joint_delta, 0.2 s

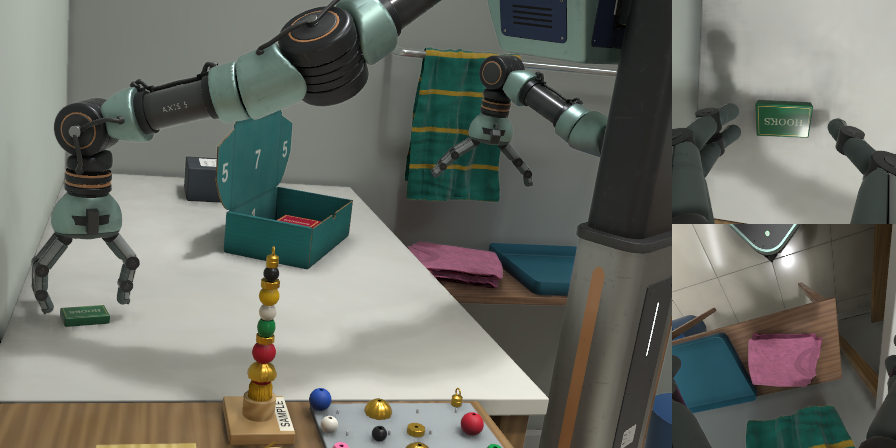R joints -15 -3 127 -5 -108 -47, 335 -238 914, 6 -4 -100, 72 70 2, 126, tips 0 -99 128, 12 99 131, -12 98 131. L joints 5 54 46 59 -70 34, 337 691 834, 0 0 -100, -34 -94 0, 85, tips 0 52 146, 12 -51 147, -12 -51 147. Torso joints 828. Base. Camera -627 1259 1270, 65 -71 -27, -71 -69 11

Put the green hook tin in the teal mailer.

R499500501500500500500t500500501i500501500m500501499 L525479460478516478501t500501500i500500500m500500500 B500500500
